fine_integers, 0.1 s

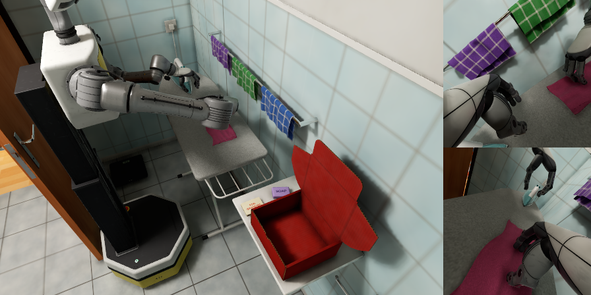R 574 20 38, 0 8 -100, 1 100 8, 52, tips 13 16 134, 25 84 135, 6 85 135, -11 83 132. L 516 252 147, 20 0 -98, -98 0 -20, 43, tips 14 -21 134, 25 -81 135, 7 -80 135, -11 -81 131. Base. Camera 184 -1079 999, 24 67 -70, 92 -39 -6
57415,2032,3826,100,31375,1225,5236,1291,1600,13398,2493,8410,13544,649,8501,13541,-1136,8274,13154,51585,25204,14746,-21108,21114,-2138,4272,1379,-2149,13419,2487,-8068,13547,678,-8015,13535,-1130,-8077,13143,0,0,0

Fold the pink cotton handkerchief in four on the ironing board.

57262,2250,3380,110,31402,1414,3672,1277,1991,13406,2494,8294,13541,652,8385,13541,-1139,8244,13150,51627,25199,14732,-21108,21114,-2133,4285,1402,-2197,13423,2485,-7987,13500,682,-8022,13532,-1128,-8115,13142,2,20,1
